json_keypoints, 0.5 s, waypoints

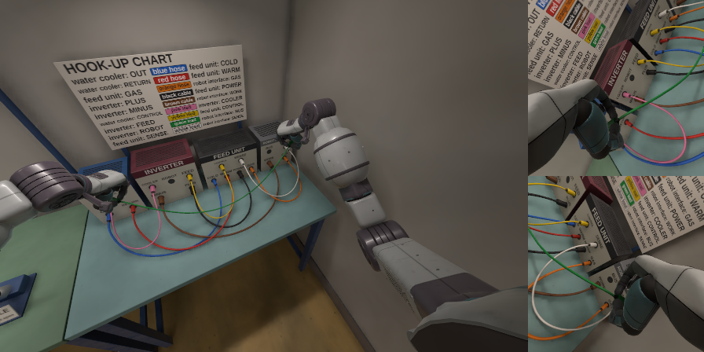R 803 -280 236, 25 -25 -93, 72 69 0, 2, tips 24 42 132, 28 72 135, 9 56 78. L 627 384 229, 12 31 -94, -96 27 -4, 2, tips 24 -42 133, 28 -72 136, 8 -56 79. Base. Camera 131 -17 736, 70 -15 -69, -21 -98 0
{"right": {"points": [773.7, -249.8, 347.9, 795.6, -288.0, 235.7, 811.3, -272.8, 235.8], "thumb": [23.5, 41.8, 131.9], "index": [27.6, 72.1, 135.4], "middle": [8.9, 55.9, 78.3]}, "left": {"points": [612.0, 347.3, 341.9, 616.3, 387.1, 228.2, 637.3, 381.1, 229.0], "thumb": [24.4, -41.5, 132.5], "index": [28.0, -72.0, 135.7], "middle": [8.5, -55.6, 78.9]}, "base": [0.0, 0.0, 0.000]}

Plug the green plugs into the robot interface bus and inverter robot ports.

{"right": {"points": [765.6, -235.2, 306.0, 800.7, -267.8, 195.5, 804.8, -248.4, 192.9], "thumb": [28.5, 59.8, 123.9], "index": [30.9, 53.0, 123.3], "middle": [8.9, 55.9, 78.2]}, "left": {"points": [627.8, 264.2, 300.8, 648.4, 300.1, 187.8, 661.3, 284.8, 187.0], "thumb": [27.3, -60.9, 122.9], "index": [30.9, -52.2, 123.3], "middle": [8.5, -55.2, 79.2]}, "base": [0.2, 0.0, 0.000]}
